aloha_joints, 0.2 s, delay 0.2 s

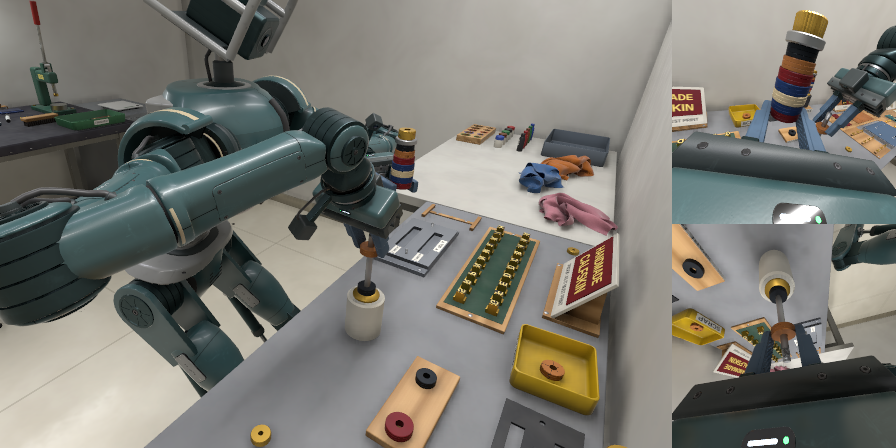R joints 117 79 -97 129 -66 73 -14, 362 -218 171, 21 45 -87, -91 42 0, 32. L joints 72 29 -82 136 -5 -55 -103, 393 -91 220, 64 -77 1, -77 -64 0, 35. Torso joints 277. Base. Camera 412 -758 478, -17 87 -46, 98 22 5
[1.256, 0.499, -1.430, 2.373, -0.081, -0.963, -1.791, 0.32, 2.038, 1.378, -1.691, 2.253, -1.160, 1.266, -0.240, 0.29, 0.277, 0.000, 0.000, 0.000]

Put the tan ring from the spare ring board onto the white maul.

[1.256, 0.499, -1.430, 2.373, -0.082, -0.963, -1.790, 0.00, 1.917, 1.414, -1.753, 2.301, -1.287, 1.145, -0.268, 0.00, 0.277, 0.000, 0.000, 0.000]
